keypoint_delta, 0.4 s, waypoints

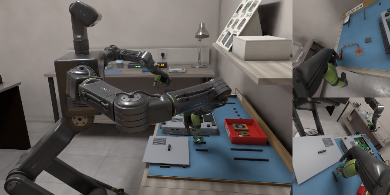R 158 408 805, 0 100 1, -44 -1 90, 11, tips 15 28 125, 15 65 126, 7 44 75, -10 40 66, -21 39 60. L 88 403 1429, -1 100 1, -90 -1 -43, 29, tips 16 -16 107, 16 -78 108, 6 -44 74, -10 -40 66, -21 -39 59. Base. Camera 485, -1 31 95, 100 3 0

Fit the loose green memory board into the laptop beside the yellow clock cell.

R523502539512500509489500489t500500500i500500500m500500500r500500500l500500500 L500500500504500503496500499t500500500i500500500m500500500r500500500l501500499 B500500500
